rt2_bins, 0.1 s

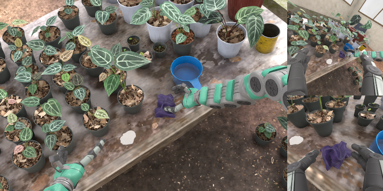R 811 86 87, 58 54 -61, 68 -73 1, 83, tips 0 -50 146, 12 49 147, -12 49 147. L 601 488 370, 79 -48 -39, -33 -86 39, 126, tips 0 75 145, 12 -74 147, -12 -74 147. Camera 89 400 1355, 52 -14 -84, -36 -93 -7

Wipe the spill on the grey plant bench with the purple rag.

0 128 128 127 128 128 128 87 128 128 128 128 128 128 128 128 128 128 128 128 128 128 128 0 128 128 128 128 128 128 128 128 128
